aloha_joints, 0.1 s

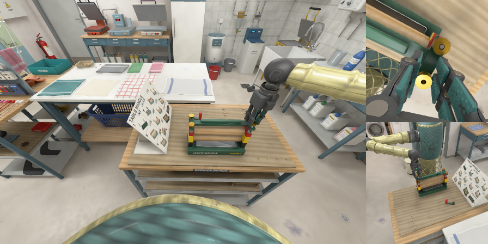R joints 114 57 74 120 -77 -87 -138, 625 -232 255, 1 1 -100, 34 -94 0, 25. Torso joints 664. Base. Camera 130 13 684, 69 12 -71, 18 -98 0
[1.985, 0.990, 1.299, 2.097, -1.343, -1.517, -2.417, 0.23, 0.664, 0.000, 0.000, 0.000]

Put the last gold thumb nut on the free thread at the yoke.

[1.983, 0.990, 1.296, 2.100, -1.347, -1.513, -2.415, 0.16, 0.664, 0.000, 0.000, 0.000]
